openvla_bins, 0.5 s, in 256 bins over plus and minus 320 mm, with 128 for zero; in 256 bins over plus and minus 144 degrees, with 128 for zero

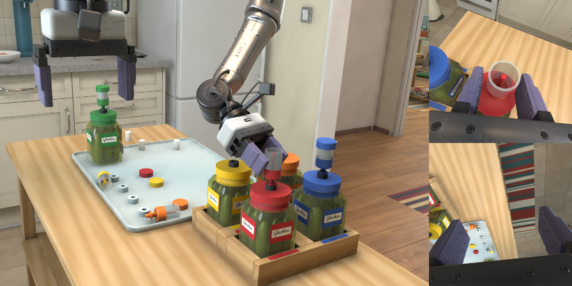R -167 -67 618, -4 95 32, -87 12 -47, 94. L 105 34 890, 59 69 -43, -72 19 -67, 45. Base. Camera 1330, 4 -95 -32

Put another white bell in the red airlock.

128 128 128 128 128 128 255 129 111 124 129 128 129 122 128 128 128
